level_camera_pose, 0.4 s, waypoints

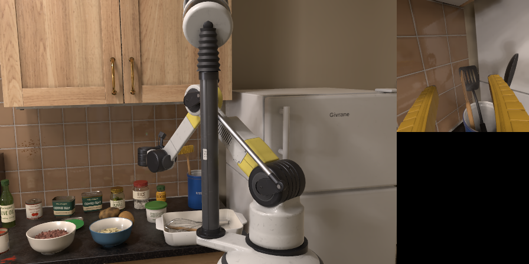R -79 338 1789, 53 4 85, 85 -8 -52, 89. Camera 625, 0 15 99, 100 2 0
R480585697553504585585492448089

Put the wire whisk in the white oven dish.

R480570700551508586586497449089
